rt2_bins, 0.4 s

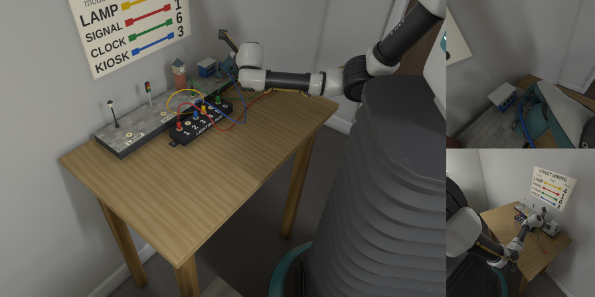R 522 -470 47, 65 -11 -75, -18 -98 -1, 6, tips 19 31 107, 19 60 107, 6 45 62, -10 44 56, -22 42 51. Base. Camera 362 514 633, 11 -72 -69, -99 -14 -1

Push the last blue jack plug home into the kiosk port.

0 127 128 131 139 180 117 240 127 129 128 128 129 128 128 127 135 128 126 133 128 126 131 128 128 128
